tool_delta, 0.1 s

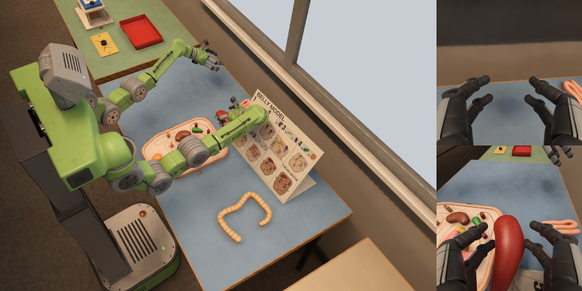R 32 1187 1086, -50 64 58, 76 0 65, 71, tips 18 -44 147, 18 43 147, -18 33 148, -18 -32 148. L -13 1174 1466, 74 59 32, 40 0 -92, 66, tips 18 41 147, 18 -41 147, -18 -38 147, -18 37 147. Base. Camera 1316, 0 79 61, 100 0 0

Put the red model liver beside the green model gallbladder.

R501500500t500500500i500500500m500486497r500514497 L500500500500500500499i500500500m500500500r500500500 B499496497
